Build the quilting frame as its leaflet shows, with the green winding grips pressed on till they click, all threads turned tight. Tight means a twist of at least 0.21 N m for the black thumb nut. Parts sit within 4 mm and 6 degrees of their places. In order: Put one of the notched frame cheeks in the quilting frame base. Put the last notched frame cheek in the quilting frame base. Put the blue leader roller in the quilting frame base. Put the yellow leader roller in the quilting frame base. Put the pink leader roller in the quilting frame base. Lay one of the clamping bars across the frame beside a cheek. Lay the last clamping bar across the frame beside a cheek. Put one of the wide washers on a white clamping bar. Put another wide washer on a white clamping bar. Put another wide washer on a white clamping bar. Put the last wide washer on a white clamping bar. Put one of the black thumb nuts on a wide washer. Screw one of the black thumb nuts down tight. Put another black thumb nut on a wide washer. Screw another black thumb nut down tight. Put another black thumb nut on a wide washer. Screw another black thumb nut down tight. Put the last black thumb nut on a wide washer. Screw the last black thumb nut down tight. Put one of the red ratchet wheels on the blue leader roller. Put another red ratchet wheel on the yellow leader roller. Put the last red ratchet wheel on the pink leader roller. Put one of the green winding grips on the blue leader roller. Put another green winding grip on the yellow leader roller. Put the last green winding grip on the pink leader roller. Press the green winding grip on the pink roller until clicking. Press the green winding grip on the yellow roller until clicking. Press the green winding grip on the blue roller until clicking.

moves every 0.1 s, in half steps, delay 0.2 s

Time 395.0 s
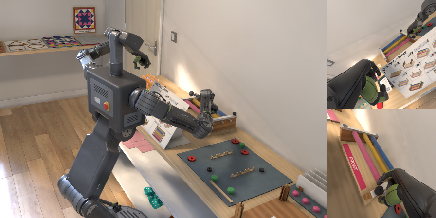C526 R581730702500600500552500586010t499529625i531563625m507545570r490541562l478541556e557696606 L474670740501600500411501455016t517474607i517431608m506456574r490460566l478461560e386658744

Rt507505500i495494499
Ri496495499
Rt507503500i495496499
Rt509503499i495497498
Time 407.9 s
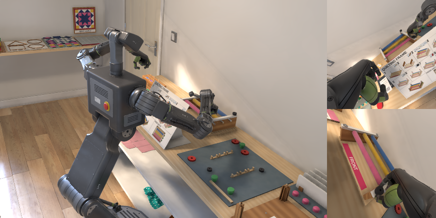C526 R580730702500600500551500586013t516527625i515565625m507545570r490541562l478541556e557696606 L474670740501600500411501455016t517474607i517431608m506456574r490460566l478461560e387658744

Rt494498500i506502500
Rt486502500i512498500
Rt483506500i516494500
Rt487508500i511492500
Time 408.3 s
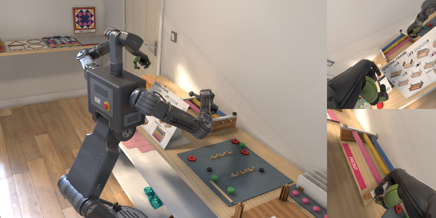C526 R580730702500600500552500586018t511524625i520569625m507545570r490541562l478541556e557696606 L474670741501600500411501455016t517474607i517431608m506456574r490460566l478461560e386658744

Rt495508499i504492499
Rt503509500i498492499
Rt506509499i495492498
Rt507505500
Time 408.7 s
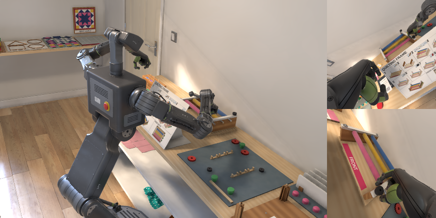C526 R580730702500600500552500586004t500533624i530560625m507545570r490541562l478541556e557696606 L474670740501600500411501455016t517474607i517431608m506456574r490460566l478461560e386658744

Rt507504500i496495499
Rt508504499i496496498
Rt509503499i494497498
Rt511503499i493497498
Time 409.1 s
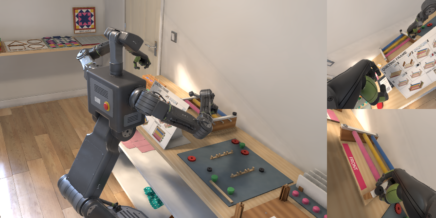C526 R580730702500600500552500586005t502533625i528560625m507545570r490541562l478541556e557696606 L474670740501600500411501455016t517474607i517431608m506456574r490460566l478461560e387658744

Rt511504499i492496498
Rt512505498i493495498
Rt511507498i494494498
Rt510508498
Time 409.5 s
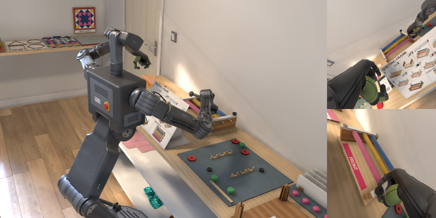C526 R581730702500600500552500586012t509528625i519564625m507545570r490541562l478541556e557696606 L474670740501600500411501455016t517474607i517431608m506456574r490460566l478461560e387658744

Rt506500500i498500500
Rt504497500i499503500
Rt502496500i499504500
Rt497498500i503503500
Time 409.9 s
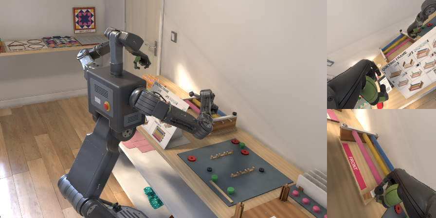C526 R581730702500600500552500586015t516526625i515566625m507545570r490541562l478541556e557696606 L474670740501600500411501455016t517474607i517431608m506456574r490460566l478461560e386658744

Rt489501500i509500500
Rt484505500i515496500
Rt485508500i515493500
Rt492508500i508492500
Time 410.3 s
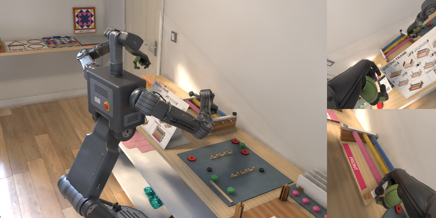C526 R580730702500600500552500586016t507525625i524568625m507545570r490541562l478541556e557696606 L474670741501600500411501455016t517474607i517431608m506456574r490460566l478461560e386658744

Rt500509499i500492499
Rt506509499i495491498
Rt508506499i495494498
Rt507504500
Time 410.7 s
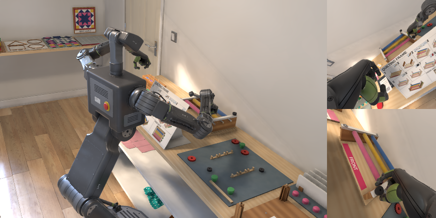C526 R580730702500600500552500586004t500533625i531559625m507545570r490541562l478541556e557696606 L474670740501600500411501455016t517474607i517431608m506456574r490460566l478461560e386658744

Rt507503500i495496499
Rt508503499i495496498
Rt509503499i493497498
Rt510504499i493496498
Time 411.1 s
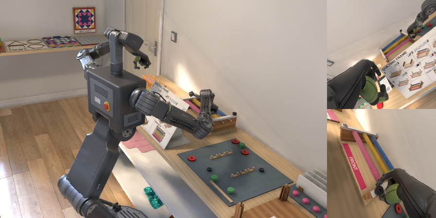C526 R580730702500600500551500586006t503532625i527561625m507545570r490541562l478541556e557696606 L474670740501600500411501455016t517474607i517431608m506456574r490460566l478461560e387658744

Rt511505498i493496498
Rt511506498i494495498
Ri495494498
Rt506500500i497500500
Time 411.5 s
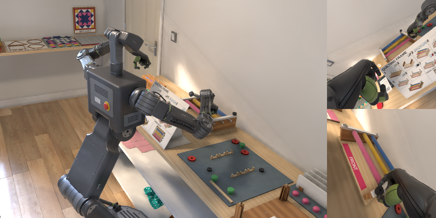C526 R581730702500600500552500586011t512528625i518564625m507545570r490541562l478541556e557696606 L474670740501600500411501455016t517474607i517431608m506456574r490460566l478461560e386658744

Rt504498500i498503500
Rt503496500i499505500
Rt499497500i500504500
Rt492498500i507502500
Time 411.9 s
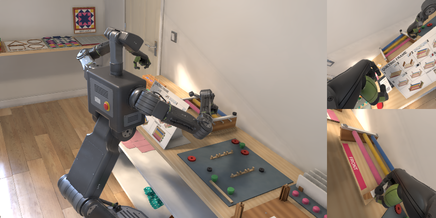C526 R580730702500600500552500586015t517526625i515567625m507545570r490541562l478541556e557696606 L474670740501600500411501455016t517474607i517431608m506456574r490460566l478461560e386658744

Rt485503500i513497500
Rt484507500i516493500
Rt489508500i511492500
Rt497508499i503492499
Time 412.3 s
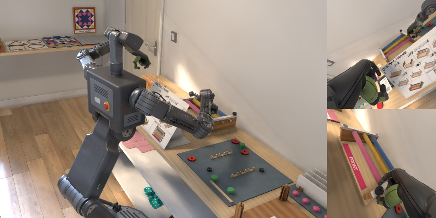C526 R580730702500600500552500586014t504526625i527566625m507545570r490541562l478541556e557696606 L474670741501600500411501455016t517474607i517431608m506456574r490460566l478461560e386658744

Rt504509499i497492498
Rt506509499i494492498
Rt507505500i496495499
Rt507503500i496496499
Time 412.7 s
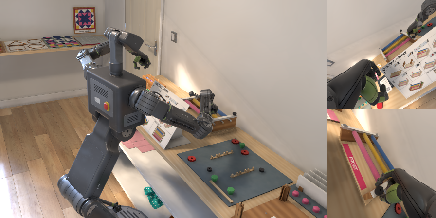C526 R580730702500600500552500586002t501534624i530558624m507545570r490541562l478541556e557696606 L474670740501600500411501455016t517474607i517431608m506456574r490460566l478461560e386658744

Rt508503500i496497499
Rt509502499i494497498
Rt510503499i493497498
Rt511504498i492497498
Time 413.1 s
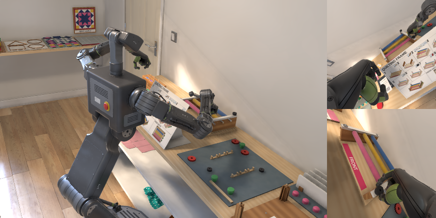C526 R580730702500600500551500586006t504532625i526561625m507545570r490541562l478541556e557696606 L474670740501600500411501455016t517474607i517431608m506456574r490460566l478461560e387658744

Rt511505498i493496498
Rt510507498i494495498
Rt508508499i497494499
Rt505500500i498501500
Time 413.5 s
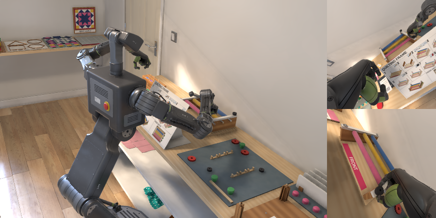C526 R581730702500600500552500586012t513528624i517564625m507545570r490541562l478541556e557696606 L474670740501600500411501455016t517474607i517431608m506456574r490460566l478461560e387658744

Rt503497500i499504500
Rt501496500i499505500
Rt495497500i504503500
Rt488501500i511499500
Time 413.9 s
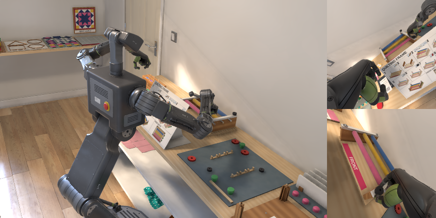C526 R580730702500600500552500586015t517526625i515567625m507545570r490541562l478541556e557696606 L474670740501600500411501455016t517474607i517431608m506456574r490460566l478461560e387658744

Rt484505500i516495500
Rt486508500i514493500
Rt494508500i506492500
Rt501509499i498492499
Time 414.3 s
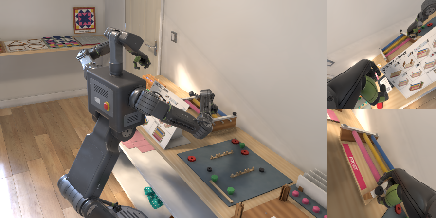C526 R580730702500600500552500586012t501528625i530565625m507545570r490541562l478541556e557696606 L474670740501600500411501455016t517474607i517431608m506456574r490460566l478461560e386658744

Rt506509499i494491498
Rt507505500
Ri496495499
Rt507503499i496496498
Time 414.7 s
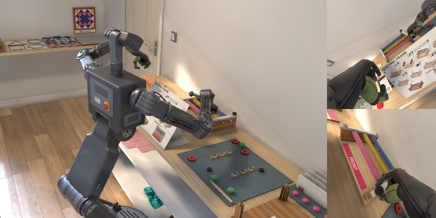C526 R580730702500600500552500586003t501534625i529559625m507545570r490541562l478541556e557696606 L474670740501600500411501455016t517474607i517431608m506456574r490460566l478461560e386658744

Rt509503499i495497498
Rt510503499i494497498
Rt511504499i493497498
Rt511505498i492496498
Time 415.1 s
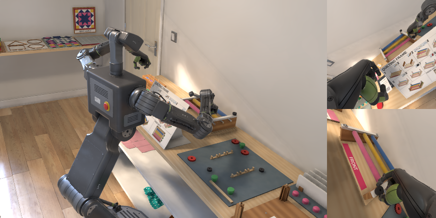C526 R580730702500600500551500586008t505531625i525562625m507545570r490541562l478541556e557696606 L474670741501600500411501455016t517474607i517431608m506456574r490460566l478461560e386658744

Rt511506498i493495498
Rt510507498
Rt506501500i498500500
Rt504498500i499503500
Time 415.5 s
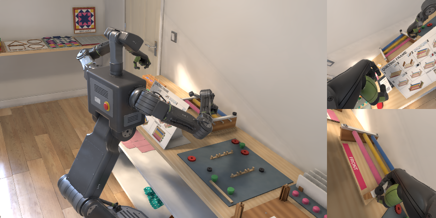C526 R580730702500600500551500586013t514527625i516565625m507545570r490541562l478541556e557696606 L474670740501600500411501455016t517474607i517431608m506456574r490460566l478461560e386658744

Rt502496500i499505500
Rt498497500i501504500
Rt491499500i508501500
Rt484504500i514496500
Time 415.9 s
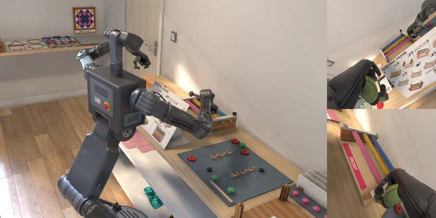C526 R580730702500600500552500586018t517524625i515569625m507545570r490541562l478541556e557696606 L474670740501600500411501455016t517474607i517431608m506456574r490460566l478461560e386658744

Rt484507500i515493500
Rt490508500i509492500
Rt499509499i502492499
Rt505509499i496491498
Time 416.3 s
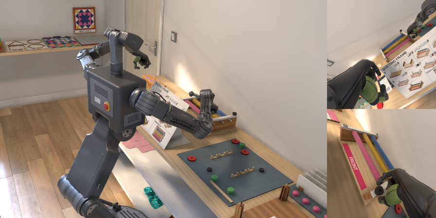C526 R580730702500600500552500586010t500529625i531563625m507545570r490541562l478541556e557696606 L474670740501600500411501455016t517474607i517431608m506456574r490460566l478461560e386658744

Rt507508499i495492498
Rt507505500i496495499
Rt507504500i496496499
Rt508503499i495497498
Rt509503499i493497498
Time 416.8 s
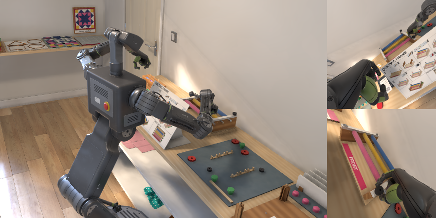C526 R580730702500600500552500586004t502533625i529559625m507545570r490541562l478541556e557696606 L474670740501600500411501455016t517474607i517431608m506456574r490460566l478461560e387658744

Rt511503499i493497498
Rt511504499i492496499
Rt512506498i493495498
Rt511507498
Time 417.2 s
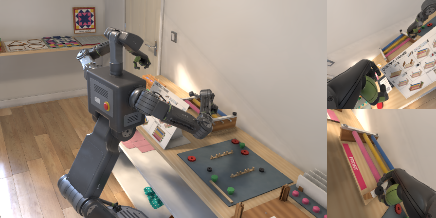C526 R580730702500600500551500586010t507529625i523563625m507545570r490541562l478541556e557696606 L474670741501600500411501455016t517474607i517431608m506456574r490460566l478461560e387658744

hold
Rt504499500i498502500
Rt502496500i498505500
Rt500496500i499504500
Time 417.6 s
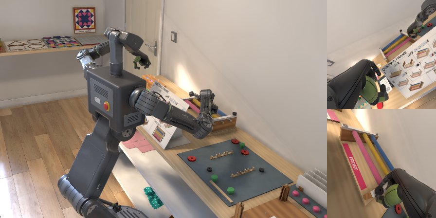C526 R581730702500600500552500586013t516527625i516565625m507545570r490541562l478541556e557696606 L474670740501600500411501455016t517474607i517431608m506456574r490460566l478461560e387658744

Rt494498500i505502500
Rt487502500i512498500
Rt484506500i516494500
Rt487508500i512493500
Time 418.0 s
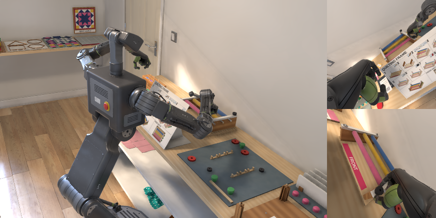C526 R580730702500600500552500586018t514524625i518569625m507545570r490541562l478541556e557696606 L474670740501600500411501455016t517474607i517431608m506456574r490460566l478461560e386658744

Rt495509499i504492499
Rt503509499i498492499
Rt506509499i495492498
Rt507505500
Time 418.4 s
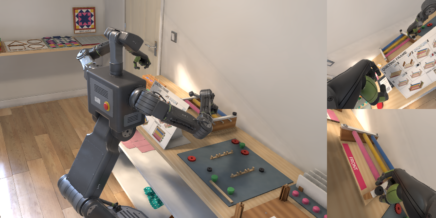C526 R580730702500600500552500586005t499532625i531561625m507545570r490541562l478541556e557696606 L474670740501600500411501455016t517474607i517431608m506456574r490460566l478461560e386658744

Rt507504500i496495499
Rt507504500i495496499
Rt509503499i494497498
R500500497t511503499i493497498
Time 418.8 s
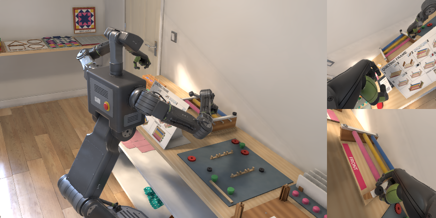C526 R580730702500600500552500586004t502533625i528560625m507545570r490541562l478541556e557696606 L474670740501600500411501455016t517474607i517431608m506456574r490460566l478461560e387658744

R500500497t512504499i493496498
Rt512505498i493496498
Rt511507498i494494498
Rt510508498
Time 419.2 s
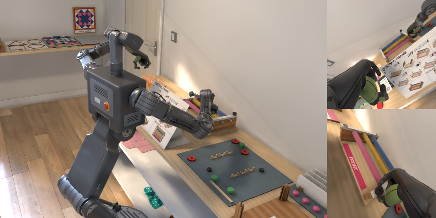C526 R581730702500600500551500586011t508528625i521564625m507545570r490541562l478541556e557696606 L474670740501600500411501455016t517474607i517431608m506456574r490460566l478461560e387658744

Rt506500500i498500500
Rt504497500i499504500
Rt503496500i499504500
Rt498498500i503503500
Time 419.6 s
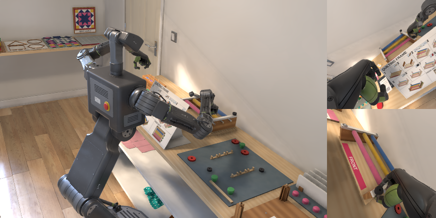C526 R581730702500600500552500586015t516526625i515566625m507545570r490541562l478541556e557696606 L474670740501600500411501455016t517474607i517431608m506456574r490460566l478461560e387658744

Rt489501500i509500500
Rt484505500i515496500
Rt484508500i514493500
Rt492508499i508492499
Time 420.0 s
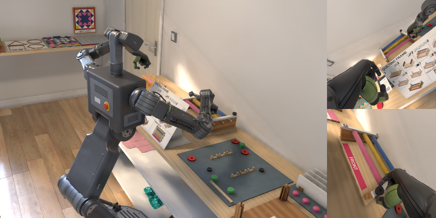C526 R580731702500600500552500586016t508525625i524568625m507545570r490541562l478541556e557697606 L474670741501600500411501455016t517474607i517431608m506456574r490460566l478461560e386658744

Rt500509499i500492499
Rt506509499i495491498
Rt507506500
Rt507504500i496495499
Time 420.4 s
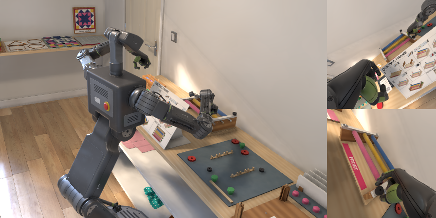C526 R580730702500600500552500586003t500534624i530559625m507545570r490541562l478541556e557696606 L474670740501600500411501455016t517474607i517431608m506456574r490460566l478461560e386658744

Rt508504500i496496499
Rt509503499i495496498
Rt510503499i493497498
Rt510504499i492496498
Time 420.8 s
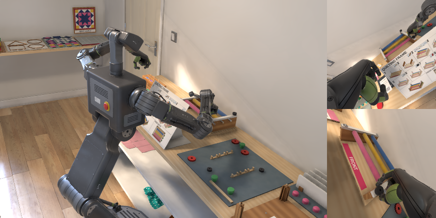C526 R581730702500600500552500586006t503532625i528561625m507545570r490541562l478541556e557696606 L474670740501600500411501455016t517474607i517431608m506456574r490460566l478461560e387658744

Rt511505498i492496498
Rt510506498i493495498
Rt510507498
Rt505500500i497500500
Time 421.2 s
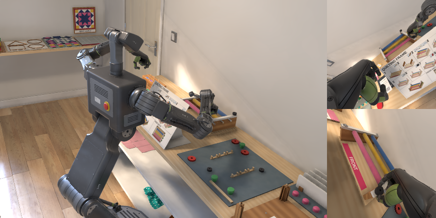C526 R581731702500600500552500586012t512528625i518564625m507545570r490541562l478541556e557697606 L474670740501600500411501455016t517474607i517431608m506456574r490460566l478461560e387658744

Rt504498500i499503500
Rt502496500i499505500
Rt500497500i501504500
Rt492499500i507502500
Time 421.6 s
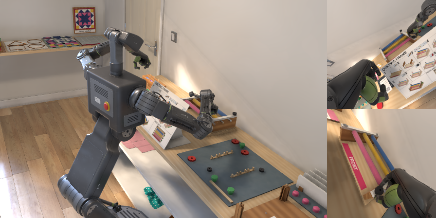C526 R581730702500600500552500586015t517526625i515567625m507545570r490541562l478541556e557697606 L474670740501600500411501455016t517474607i517431608m506456574r490460566l478461560e386658744

Rt485503500i513497500
Rt483507500i515493500
Rt489508500i510492500
Rt497508499i503492499
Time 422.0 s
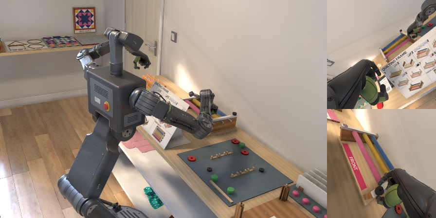C526 R580730702500600500552500586014t504526625i527567625m507545570r490541562l478541556e557696606 L474670741501600500411501455016t517474607i517431608m506456574r490460566l478461560e386658744

Rt504509499i497492498
Rt507508499i495492498
Rt507504500i496495499
Ri496496499
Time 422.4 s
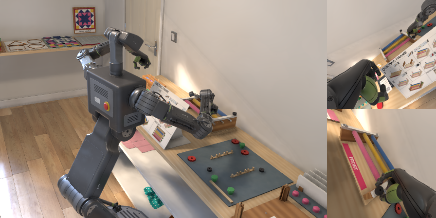C526 R580730702500600500552500586002t501534624i529559624m507545570r490541562l478541556e557696606 L474670740501600500411501455016t517474607i517431608m506456574r490460566l478461560e386658744

Rt507503500i495497499
Rt509503499i494497498
Rt510503499i493497498
Rt511504498i493497498
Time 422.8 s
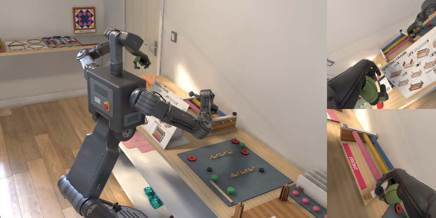C526 R580730702500600500551500586006t504532625i526561625m507545570r490541562l478541556e557696606 L474670741501600500411501455016t517474607i517431608m506456574r490460566l478461560e387658744

Rt511505498i493496498
Rt511506498
Ri497494499
Rt505499500i498502500
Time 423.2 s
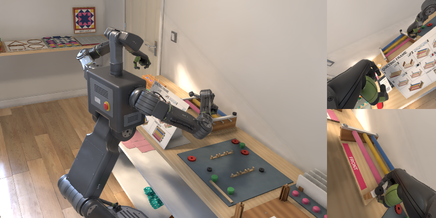C526 R581731702500600500552500586012t513528624i517564625m507545570r490541562l478541556e557697606 L474670740501600500411501455016t517474607i517431608m506456574r490460566l478461560e387658744

Rt503497500i498504500
Rt501496500i499505500
Rt495497500i504503500
Rt488501500i511499500
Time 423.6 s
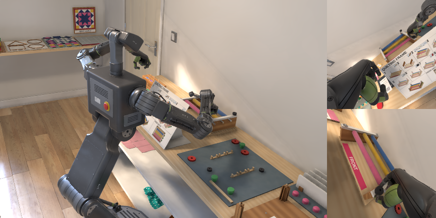C526 R580730702500600500552500586016t517525625i515568625m507545570r490541562l478541556e557697606 L474670740501600500411501455016t517474607i517431608m506456574r490460566l478461560e387658744

Rt483505500i515495500
Rt485508500i513493500
Rt494508500i506492500
Rt502509499i499492499
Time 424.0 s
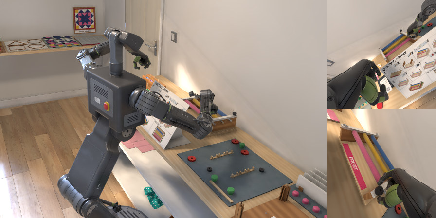C526 R580730702500600500552500586014t503526625i528566625m507545570r490541562l478541556e557696606 L474670740501600500411501455016t517474607i517431608m506456574r490460566l478461560e386658744

Rt507509499i495491498
Rt507505500
Ri496496499
Rt507503500i496496499
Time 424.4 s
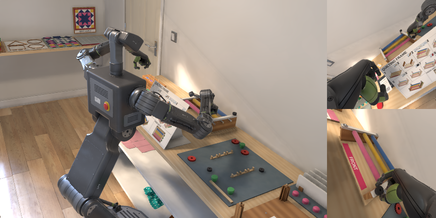C526 R581730702500600500552500586003t501534624i529559625m507545570r490541562l478541556e557696606 L474670740501600500411501455016t517474607i517431608m506456574r490460566l478461560e386658744

Rt508503499i494497498
Rt510503499i494497498
Rt511503499i493497498
Rt512505498i493496498
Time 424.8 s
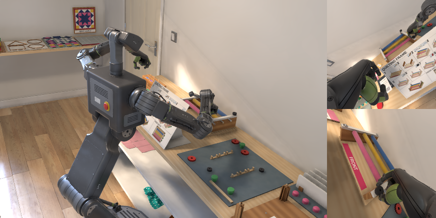C526 R580730702500600500551500586008t504531625i525562625m507545570r490541562l478541556e557696606 L474670741501600500411501455016t517474607i517431608m506456574r490460566l478461560e386658744

Rt511506498i493495498
Rt510507498
Rt506501500i497500500
Rt504498500i499503500
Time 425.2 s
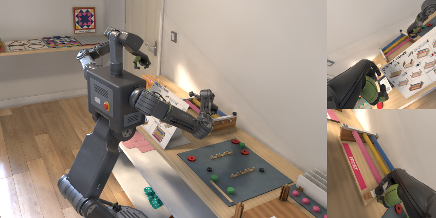C526 R581731702500600500551500586013t514527625i516565625m507545570r490541562l478541556e557697606 L474670740501600500411501455016t517474607i517431608m506456574r490460566l478461560e387658744

Rt502496500i499505500
Rt498497500i502504500
Rt490499500i508501500
Rt484504500i514496500
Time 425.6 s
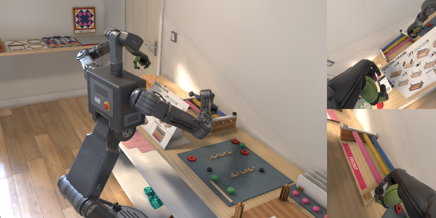C526 R580730702500600500552500586018t517524625i515569625m507545570r490541562l478541556e557696606 L474670740501600500411501455016t517474607i517431608m506456574r490460566l478461560e386658744

Rt484507500i515493500
Rt491508500i509492500
Rt499509499i502492499
Rt505509499i496491498
